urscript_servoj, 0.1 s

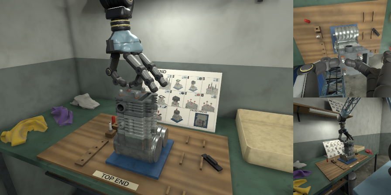R joints 30 18 29 106 -15 59 98, 648 -90 283, 0 -8 -100, -5 -100 8, 13, tips 0 -19 157, 30 121 160, 0 17 160, -30 119 161. Torso joints 456. Base. Camera 204 -407 442, 82 45 -35, 48 -88 -1
servoj([0.5270, 0.3064, 0.4977, 1.8483, -0.2650, 1.0350, 1.7069])
rq_move(234)
set_thumb([0.000, -0.019, 0.157])
set_index([0.030, 0.121, 0.160])
set_middle([0.000, 0.017, 0.160])
set_ring([-0.030, 0.119, 0.161])
set_torso([0.456])
set_base([0.000, 0.000, 0.0000])

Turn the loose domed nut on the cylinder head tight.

servoj([0.6097, 0.3041, 0.5884, 1.8672, -0.2880, 1.0045, 1.3445])
rq_move(233)
set_index([0.030, 0.124, 0.158])
set_ring([-0.030, 0.124, 0.157])
set_base([0.000, 0.000, 0.0001])
